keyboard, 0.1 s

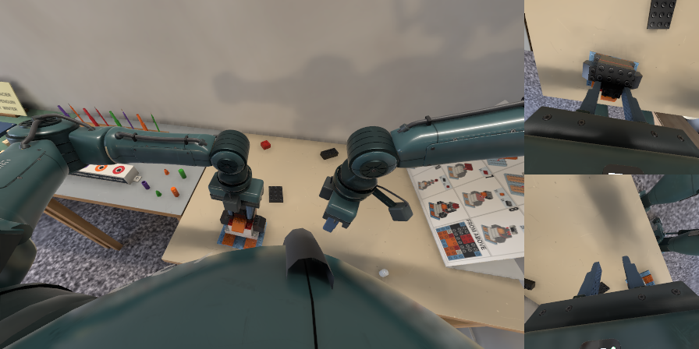R 161 409 212, 0 100 0, -49 0 -87, 39. L -55 445 250, 0 100 0, 97 0 -22, 39. Base. Head 10 50. Camera 560, 0 76 64, 100 0 0

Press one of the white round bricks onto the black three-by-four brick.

L> z7
